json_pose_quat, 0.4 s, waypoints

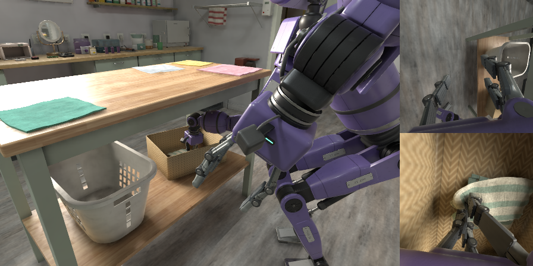R 600 -364 341, 6 -9 -99, 57 -81 11, 0. L 444 548 815, 42 -20 -89, 80 -37 46, 74. Camera 471 881 1063, 6 -91 -41, -100 -7 1
{"right": {"position": [0.600, -0.364, 0.341], "rotation": [0.052, 0.952, 0.302, 0.016], "gripper": 0.000}, "left": {"position": [0.444, 0.548, 0.815], "rotation": [0.202, 0.819, 0.522, 0.128], "gripper": 0.074}}

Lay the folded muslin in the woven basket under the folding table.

{"right": {"position": [0.600, -0.364, 0.345], "rotation": [0.052, 0.952, 0.302, 0.017], "gripper": 0.040}}
